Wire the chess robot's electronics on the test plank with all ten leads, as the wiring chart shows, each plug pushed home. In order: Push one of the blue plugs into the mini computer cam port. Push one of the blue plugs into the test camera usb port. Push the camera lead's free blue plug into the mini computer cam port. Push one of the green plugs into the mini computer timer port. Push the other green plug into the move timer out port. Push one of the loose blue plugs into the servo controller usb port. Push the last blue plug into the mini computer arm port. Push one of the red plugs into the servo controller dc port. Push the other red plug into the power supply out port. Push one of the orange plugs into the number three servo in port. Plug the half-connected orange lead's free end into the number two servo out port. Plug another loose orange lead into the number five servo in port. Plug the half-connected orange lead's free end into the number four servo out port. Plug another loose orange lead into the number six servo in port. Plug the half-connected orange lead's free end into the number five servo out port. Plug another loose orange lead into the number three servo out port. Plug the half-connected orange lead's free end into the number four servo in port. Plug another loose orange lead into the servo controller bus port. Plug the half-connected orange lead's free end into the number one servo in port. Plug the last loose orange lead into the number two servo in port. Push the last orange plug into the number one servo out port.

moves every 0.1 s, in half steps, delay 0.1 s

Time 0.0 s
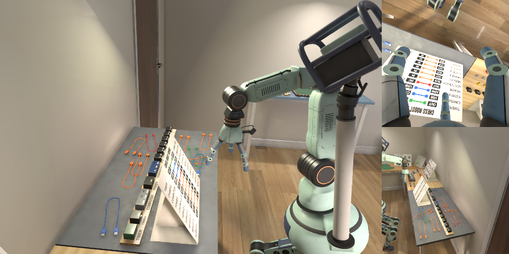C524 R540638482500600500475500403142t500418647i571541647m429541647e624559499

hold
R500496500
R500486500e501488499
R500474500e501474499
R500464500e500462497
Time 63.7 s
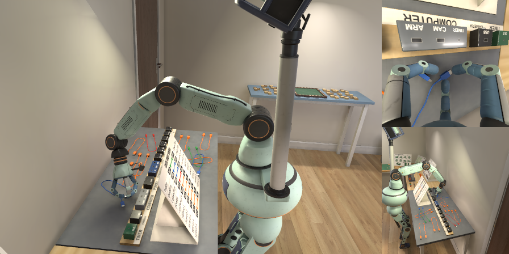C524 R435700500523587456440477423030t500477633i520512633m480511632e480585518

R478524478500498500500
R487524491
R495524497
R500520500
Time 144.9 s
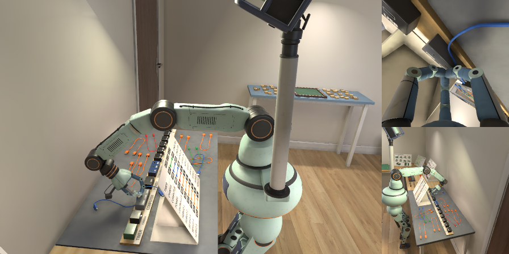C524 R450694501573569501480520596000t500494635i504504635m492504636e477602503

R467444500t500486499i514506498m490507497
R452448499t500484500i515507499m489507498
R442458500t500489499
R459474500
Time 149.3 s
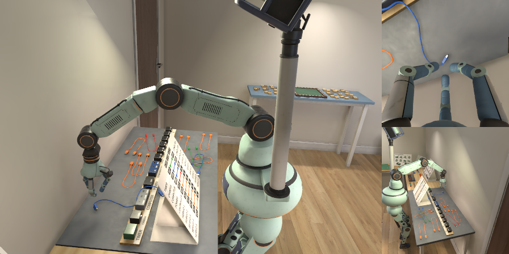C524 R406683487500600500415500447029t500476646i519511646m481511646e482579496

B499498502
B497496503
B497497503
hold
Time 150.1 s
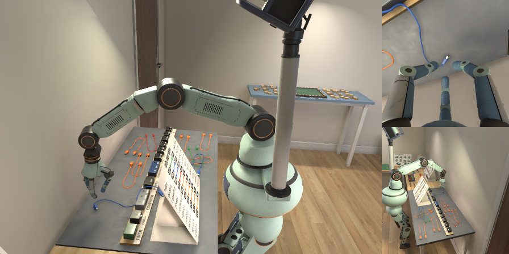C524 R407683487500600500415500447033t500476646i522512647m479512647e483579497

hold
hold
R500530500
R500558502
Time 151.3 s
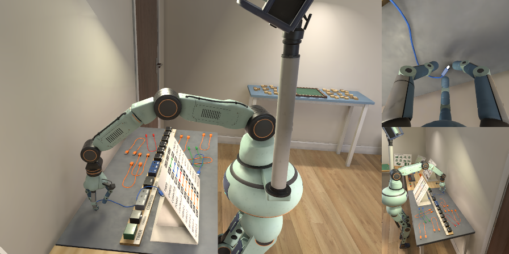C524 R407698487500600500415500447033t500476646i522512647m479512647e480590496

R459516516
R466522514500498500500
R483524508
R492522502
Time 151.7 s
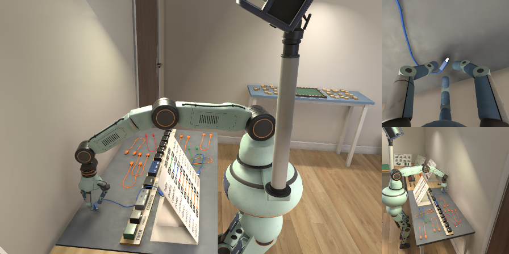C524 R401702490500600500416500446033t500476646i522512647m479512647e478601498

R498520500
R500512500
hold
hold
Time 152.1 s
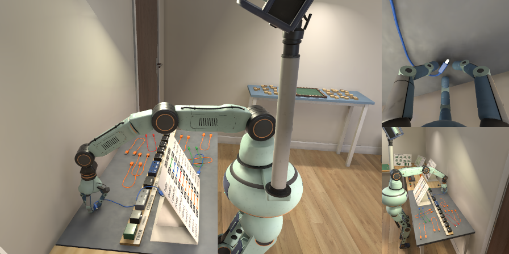C524 R400704490500600500416500446033t500476646i522512647m479512647e478604498

R500504500
R500506500
Rm499501500
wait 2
Rt500505500i496498500m504498500
R500504500
hold
Rt500505500i496498500m504498500
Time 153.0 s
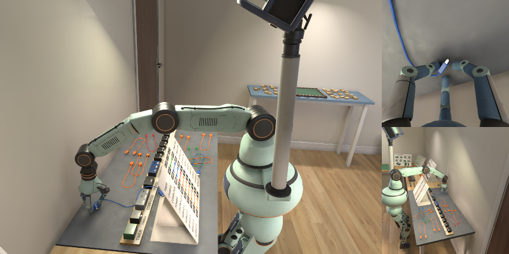C524 R400705490500600500416500446026t500480646i519511646m481510646e478604498

Ri496498500m504498500
Rt500505500
Rt500505500i496498500m504498500
Rt500505500i496498500m504498500
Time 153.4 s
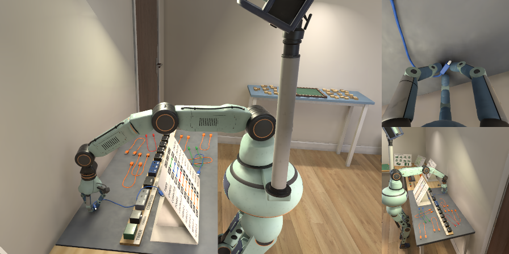C524 R400705490500600500416500446018t500484647i515509646m485508646e478604498

Rt500505500
Rt500499500i501500500m502499500
Rt500504498i495497498m504497498
Rt500507497i492495496m508495496
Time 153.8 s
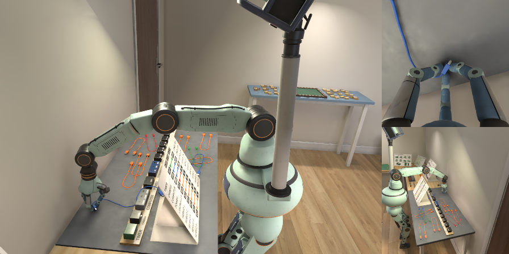C524 R400704490500600500416500446014t500486647i514509647m487508647e478604498

hold
hold
hold
hold
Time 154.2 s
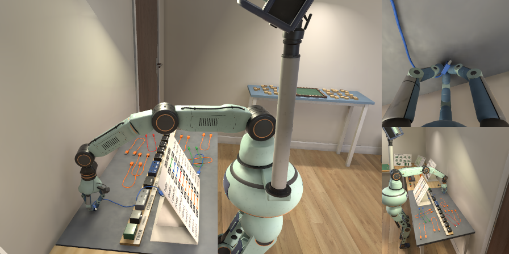C524 R401705490500600500416500446008t500487647i509508645m491507645e478604498

hold
hold
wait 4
R501496498500502500500
R503488497500506500500
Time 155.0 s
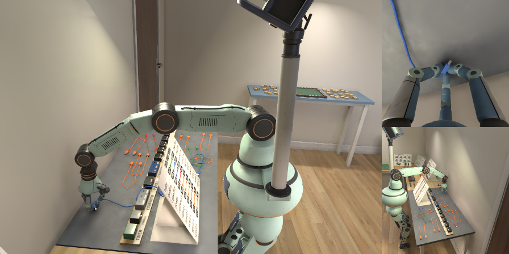C524 R401704490500600500416500446008t500487647i509508645m491507645e478604498

R509488494500522500500
R516494490500538500500
R518498488500546500500
R518498490500548500500
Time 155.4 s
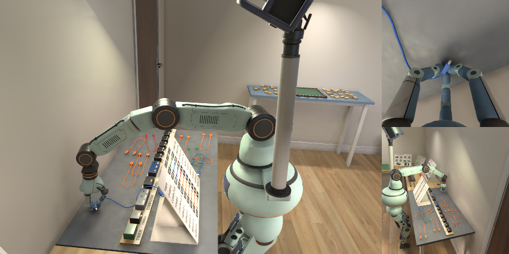C524 R403703488500600500405500468008t500487647i509508645m491507645e479598497

R520500489500548500500
R520500489500548500500
R520500489500548500500
R518500490500546500500
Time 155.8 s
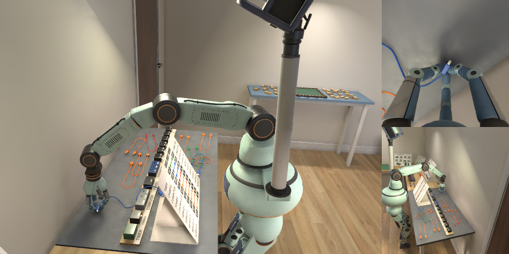C524 R407703486500600500400500504008t500487647i509508645m491507645e480593495

R520500489500546500500
R520502489500544500500
R514506491500530500500
R507512494
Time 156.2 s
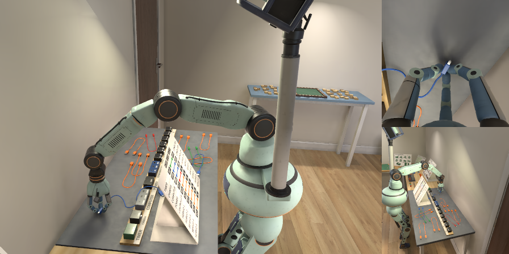C524 R411703483500600500406500533008t500487647i509508645m491507645e480590494

R504508499500502498500
hold
R500500500500500500500
hold
hold
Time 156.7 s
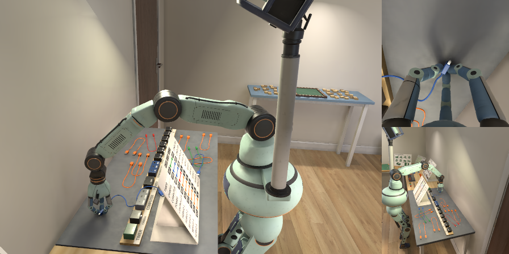C524 R412704483500600500406500534008t500487647i509508645m491507645e480590494

hold
Rt500503498i500498499m500497499
Rt500495499i507501500m493501500
R500498500t500489499i512504501m488504501
Rt500489500i512505502m487505501
hold
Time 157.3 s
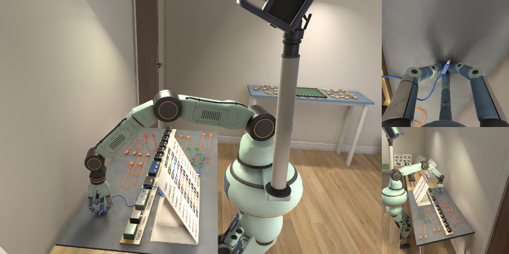C524 R412704483500600500406500534022t500480646i516509645m484509646e480590494

Ri503502501m496502501
hold
hold
hold
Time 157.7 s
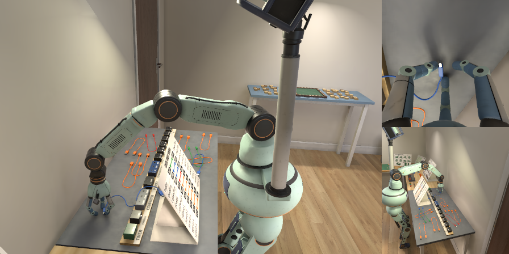C524 R412704483500600500406500534034t500475647i521512647m478513647e480590494

R500496500
R500488500
R500482500
R500472500
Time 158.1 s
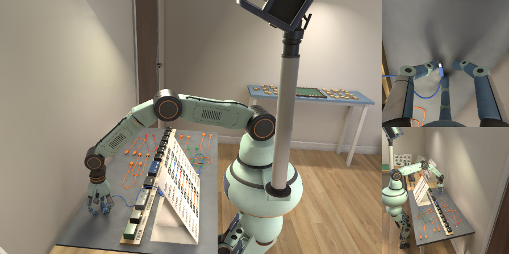C524 R412702483500600500406500534034t500475647i521512647m478513647e481588494

R500464500
R500474500
hold
hold
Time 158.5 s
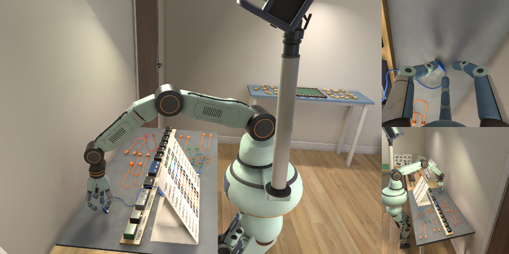C524 R412697483500600500406500534034t500475647i521512647m478513647e482585494

R502480500500492500500
R504460501500480500500
R508462500500460500500
R515480501500444500500
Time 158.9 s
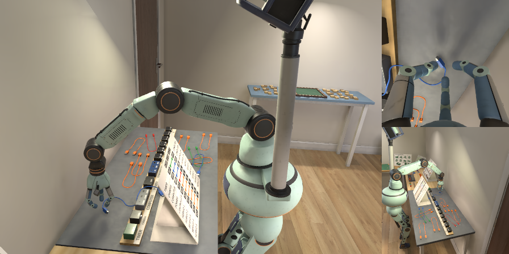C524 R412691483500600500403500524034t500475647i521512647m478513647e483579494

R515492501500436500500
R516498500500434498500
R516502500500434498500
R517506502500434500500
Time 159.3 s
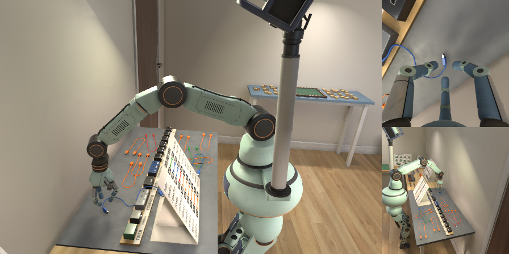C524 R416690483500600500403500476034t500475647i521512647m478513647e485576495

R517512502500434500500
R515516501500436500500
R508530500500456500500
R504540499500478500500
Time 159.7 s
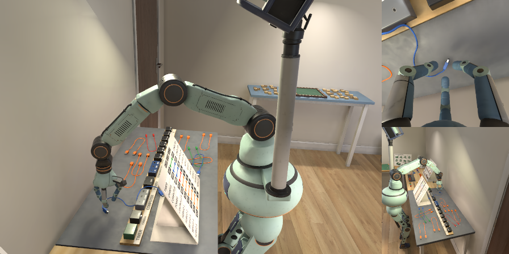C524 R419693483500600500425500434034t500475647i521512647m478513647e485576494

R502528500500490500500
hold
hold
R482508500500500500500
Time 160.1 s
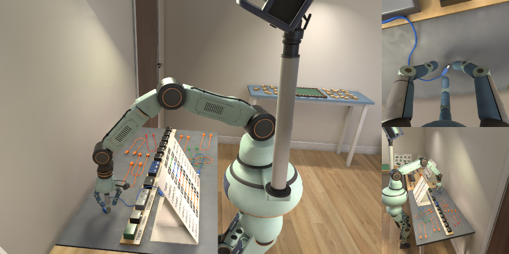C524 R419698483500600500429500429034t500475647i521512647m478513647e484578494

R465518500500498500500
R471524499
R485524499
R496522501
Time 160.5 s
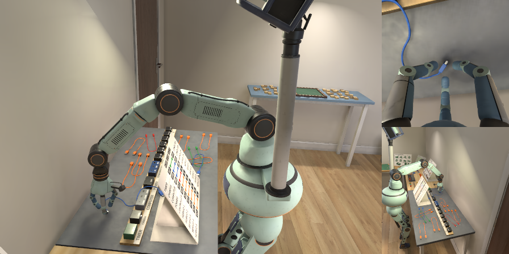C524 R414701483500600500430500429034t500475647i521512647m478513647e481586494

R498520500
R500512500
hold
hold
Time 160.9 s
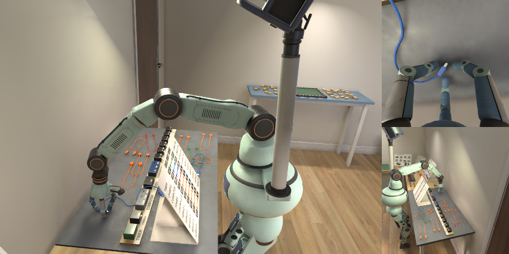C524 R414705483500600500430500429034t500475647i521512647m478512647e481588494

Rt500505500i495497500m505497500
R500502500
Rt500505500i495497500m505497500
Rt500505500i495497500m505497500
Rt500505500i495497500m505497500
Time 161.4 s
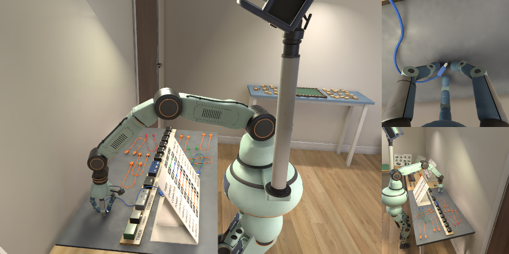C524 R414705483499600500430500429023t500480647i517510647m483510647e481588494

Rt500505500i495497500m505497500
Rt500505500i495497500m505497500
Rt500505500i495497500m505497500
Rt500501499i498499499m502499499
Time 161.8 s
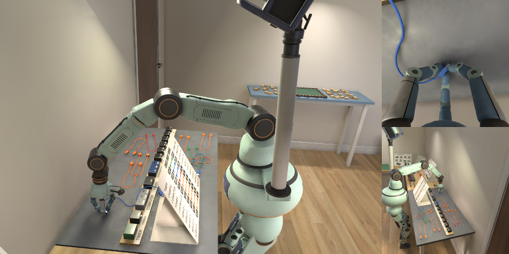C524 R414704483499600500430499429013t500485647i513507647m487507647e481588494

Rt500504497i494496496m505497496
Rt500506496i492495495m507496495
Ri493495496m505496497
Rt500506498m502497499
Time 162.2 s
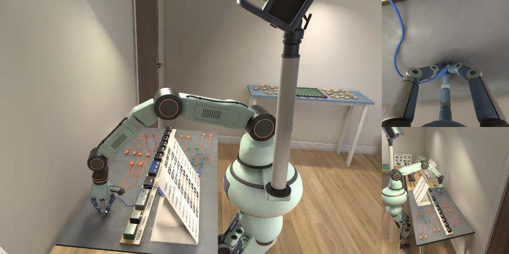C524 R414705483500600500430500429009t500485646i510507646m492506645e481588494

Ri495494497
hold
hold
hold
hold
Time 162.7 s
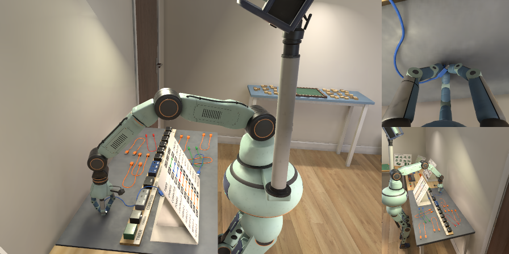C524 R414705483500600500430500429009t500486647i510507646m492506645e481588494

Rt500506497i496493496m500496499
hold
hold
hold
R500492500t500507497i496493497m499497500
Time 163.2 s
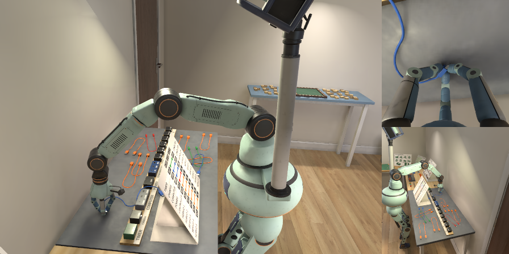C524 R414705483500600500430500429009t500485646i510506646m491505645e481588494

R499484504500504500500
R493484524500522500500
R488490544500540500500t500506497i497495498m499498500
R484494555500548500500t500505498
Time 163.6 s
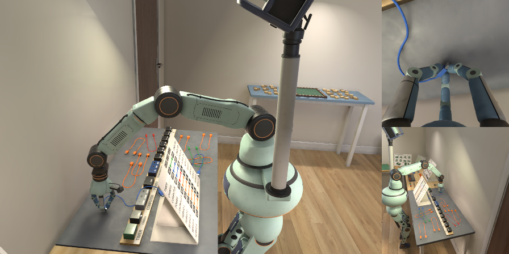C524 R412702488500600500420500441009t500485647i510506646m491505645e481587497

R485498557500550500500
R489500558500550500500
R493502559502550500500t500506497i498495498
R497500558502550500500
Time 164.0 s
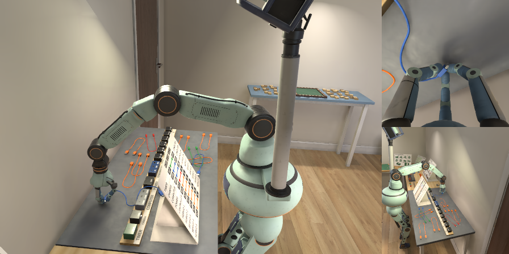C524 R410702501500600500403500475009t500485647i511506646m491505645e480588504

R501500559500550500500
R505500558500550500500
R509500557500550500500i497495498
R513502555500550500500t500506498
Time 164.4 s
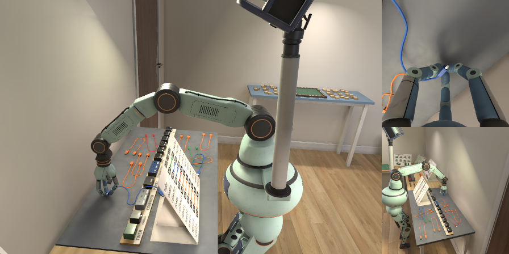C524 R411702514500600500401500513009t500485646i511506646m491505645e480587511

R514506550502546500500
R508512533502528500500
R503516512500510500500
R500512502
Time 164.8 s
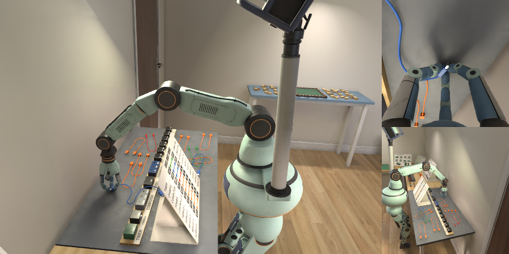C524 R413704521500600500406500535009t500485647i511506646m491506645e480588515

hold
hold
Rt500504498i498496499m499499500
R500498500t500501499i499499499
Rt500499500i501501500m499501500
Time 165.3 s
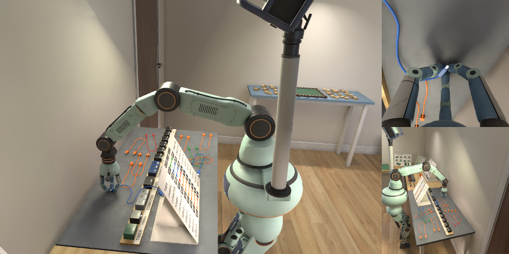C524 R413704521500600500406500535010t500484647i511507646m491506646e480588515

Rt500497500i503502500m497502500
Rt500495500i505502500m495503500
Rt500490500i510505500m490506501
Rt500493500m491505501
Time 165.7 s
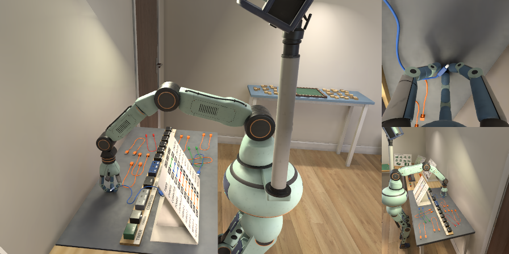C524 R413704521500600500406500534021t500479647i515509646m486509646e480588515

Rm493504501
hold
hold
Rm499500500
R500498500
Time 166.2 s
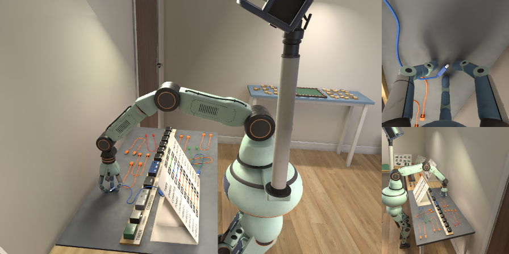C524 R413704521500600500406500534034t500475647i521513646m479513647e480588515

R500494500
R500488500
R500482500
R500472500
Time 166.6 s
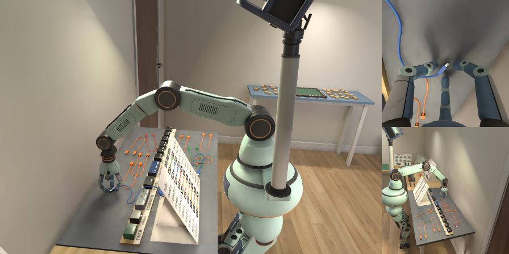C524 R413702521500600500406500534034t500475647i521513646m479512647e481586515

R500464500
R500476500
hold
hold
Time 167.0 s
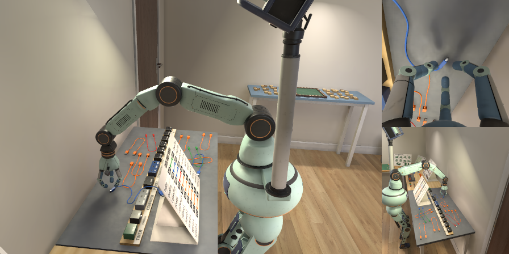C524 R413697521500600500406500534034t500475647i521513646m479512647e482582515

hold
R500478500495498503500t500504500i497498500m503498500
R502458501487494507500t500505498i496497498m504497498
R510462506476486512500t500503500i497498500m502499500
R516480509467482516500t500504499i496498499m504498499
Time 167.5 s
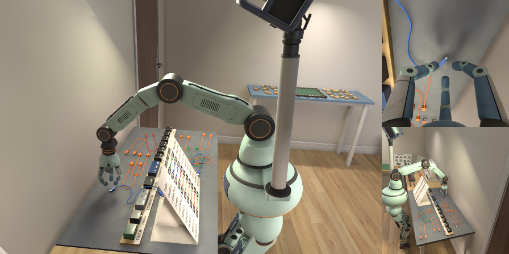C524 R413691521496600493405499531027t500479646i519511646m482510646e484576518

R518492508462482521500t500499501i502501501m499501501
R518498508462482523500t500499501i501500501m500500501
R519502510463482525500
R517506510463482527500
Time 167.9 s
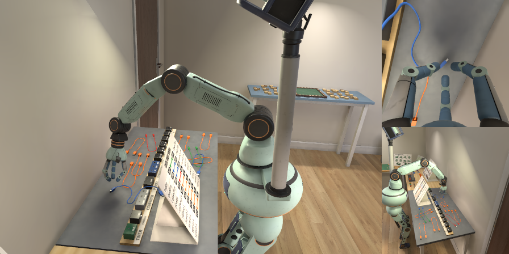C524 R417690522484593466402490519027t500478647i519511646m482511647e488572528

R518514508460480530500
R516522507462482531500
R510532506472488523500
R505540503486494511500
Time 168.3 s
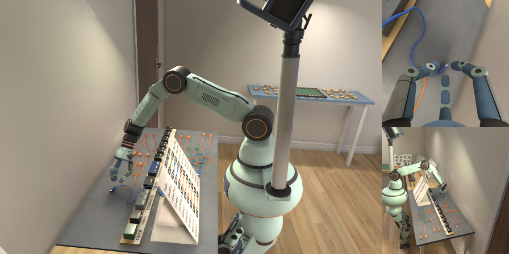C524 R420693523472576441404473511027t500478647i519510647m482511647e488580539

R502528500493498506500
R502510500
hold
hold
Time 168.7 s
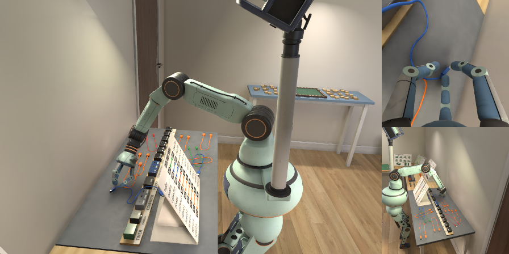C524 R420697523470572437405470510027t500478647i519510647m482511647e487584541

R479508499
R463518498
R469524497
R485524497
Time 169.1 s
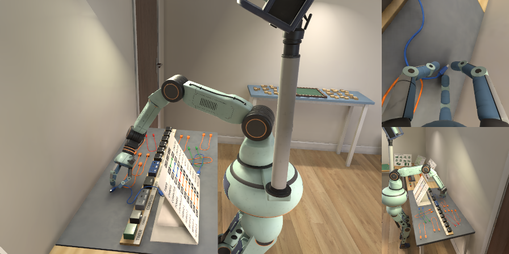C524 R415699523471572437405470510027t500478647i519510647m482511647e486590540

R494524499
R498520500
R500512500
Rt500500499m498500500
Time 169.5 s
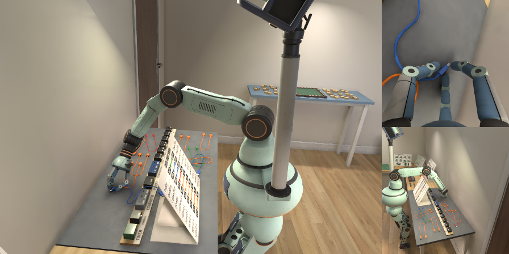C524 R414703523470572437405470510026t500479647i519510647m483511647e485593540

Rt500499500
Rm497499500
Rt500503501i495498500m501497501
hold
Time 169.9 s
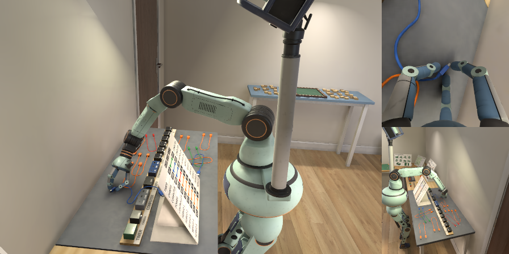C524 R414703523470572437405470511024t500481646i518510647m484511646e485593540

Rt500503501i495497500m502497501
R500506500t500504501i495497500m503496501
Rt500500501i499499499m499498500
Rt500503499i494497497m504496498
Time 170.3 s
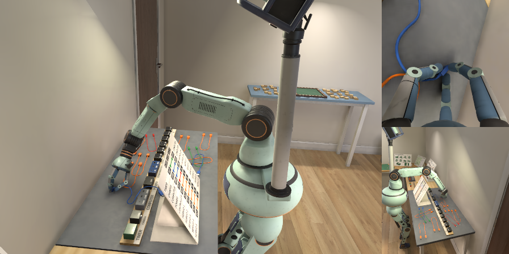C524 R414704523470572437405470511013t500486646i513507647m488509647e485594540

Rt500504498i493496496m505495497
Rt500504498i493496497m505496497
R500504500t500504498i493495497m506495497
R500504500t500505498i492495496m507495496
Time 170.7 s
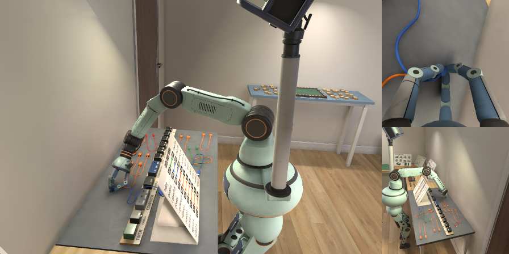C524 R414704523470572437405470511008t500488645i511506646m490507645e485594540

hold
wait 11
R500478500
R502450500
R507422496502504500500t500504498i495497497m505497497
